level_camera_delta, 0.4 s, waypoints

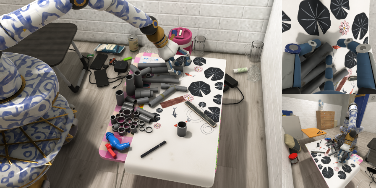R 119 898 1068, 52 86 1, 45 -26 -85, 43, tips 0 -29 147, 26 15 146, -26 15 146. Camera 1236, -4 70 71, 100 6 0

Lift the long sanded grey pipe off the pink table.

R500500500500500500488t500507500i493496500m504498500
